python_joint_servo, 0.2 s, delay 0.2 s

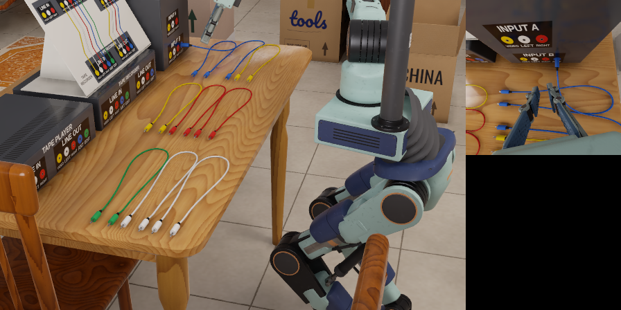R joints 69 82 97 81 -76 74 -17, 638 -224 844, 38 20 -90, 48 -88 0, 21. Torso joints 213. Base. Camera -494 1634 1571, 43 -77 -47, -88 -48 -1
arm.servo_j([1.208, 1.429, 1.695, 1.406, -1.331, 1.292, -0.290])
arm.gripper.move(0.021)
torso.move(0.213)
base.move(0.000, 0.000, 0.000)

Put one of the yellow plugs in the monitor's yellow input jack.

arm.servo_j([1.251, 1.493, 1.774, 1.439, -1.185, 1.499, -0.858])
